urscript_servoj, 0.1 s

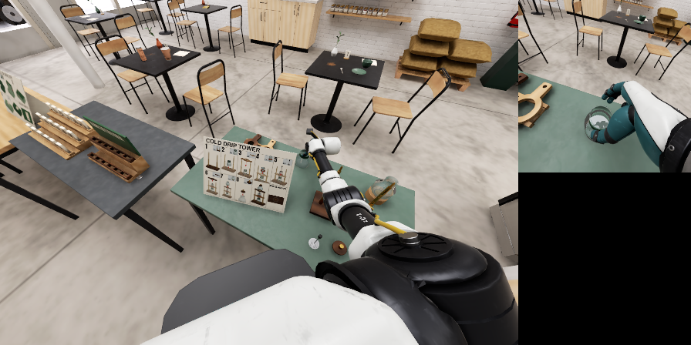R joints 32 26 49 21 -39 43, 603 -498 111, 35 30 -89, 65 -76 0, 68, tips 15 5 124, 23 88 125, 6 88 125, -10 40 66, -21 39 60. Torso joints 426. Base. Camera 64 -31 781, 57 -21 -79, -34 -94 0
servoj([0.5533, 0.4525, 0.8540, 0.3587, -0.6793, 0.7484])
rq_move(74)
set_thumb([0.015, 0.005, 0.124])
set_index([0.023, 0.088, 0.125])
set_middle([0.006, 0.088, 0.125])
set_ring([-0.010, 0.040, 0.066])
set_little([-0.021, 0.039, 0.060])
set_torso([0.426])
set_base([0.000, 0.000, 0.0000])

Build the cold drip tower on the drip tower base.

servoj([0.5934, 0.4350, 0.7323, 0.3721, -0.5984, 0.6996])
rq_move(90)
set_thumb([0.015, 0.006, 0.124])
set_index([0.023, 0.087, 0.125])
set_middle([0.006, 0.087, 0.125])
set_ring([-0.011, 0.040, 0.066])
set_little([-0.021, 0.039, 0.059])
set_base([0.000, 0.000, 0.0004])
